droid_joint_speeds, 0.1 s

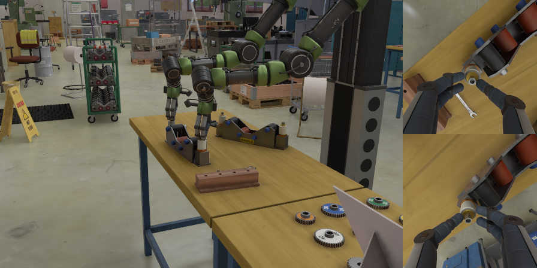R joints 1 33 55 -34 -103 -61, 642 -291 125, 9 0 -100, 53 85 5, 22, tips 0 -20 145, 12 19 146, -12 19 147. L joints -15 32 55 36 -101 64, 612 18 125, 9 -3 -100, -66 -75 -4, 21, tips 0 20 145, 12 -18 146, -12 -18 146. Torso joints 839. Base. Camera 1147 1385 595, -34 -89 -30, -93 36 0

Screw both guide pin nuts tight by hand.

[0.00, -0.49, 0.73, -0.14, 1.05, -1.57, 0.83, 0.000, 0.000, 0.000, 0.000, 0.000, 0.000, 0.000, 0.000, 0.000, -0.02, -0.42, 0.61, 0.05, 1.09, 1.62, 0.83, 0.000, 0.000, 0.000, 0.000, 0.000, 0.000, 0.000, 0.000, 0.000, 0.000, 0.000, 0.000, 0.00]
